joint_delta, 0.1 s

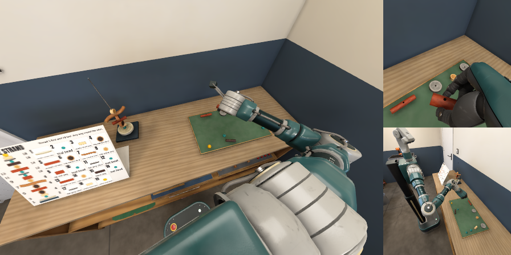R joints -5 64 -2 126 21 -89 111, 462 -394 196, 39 9 -92, 30 -95 3, 7, tips 15 31 125, 15 63 126, 7 44 65, -10 41 59, -21 40 53. Torso joints 726. Base. Head -28 55. Camera 116 -39 687, 51 -26 -82, -46 -89 0

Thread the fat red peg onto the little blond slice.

R629471414519510461447493t500508498i501492498m500500500r500499500l500500500 B500500500 E500500
